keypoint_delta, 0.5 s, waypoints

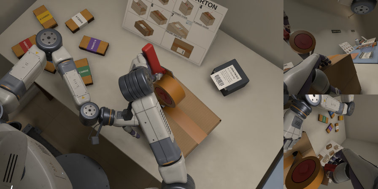R 48 911 389, 68 67 28, -66 41 63, 17, tips 14 35 125, 21 66 125, 3 68 124, -13 67 122, -28 68 109. L 24 1121 249, 65 71 -27, -76 62 -20, 87, tips 15 4 125, 21 -98 125, 4 -99 125, -12 -101 121, -27 -97 106. Base. Camera 1317, 0 94 33, 100 0 0

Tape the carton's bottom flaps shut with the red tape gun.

R456509551488507508509494488t510531486i499490497m500497499r500496499l501498500 L504504501498500500494509498t500500500i500501501m499506500r499509501l500498499 B500500500
